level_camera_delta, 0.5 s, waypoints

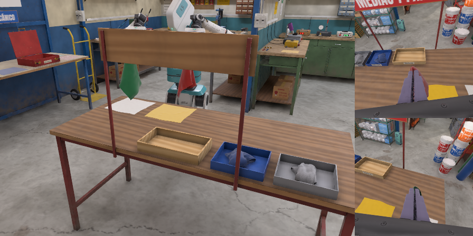R -306 284 1859, -22 65 -73, -96 0 29, 3. L 77 285 1744, -23 65 -73, -95 0 30, 3. Base. Camera 1523, 0 39 92, 100 0 0

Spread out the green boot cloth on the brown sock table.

R501500499500500500502 L501500500500499500502 B500500636
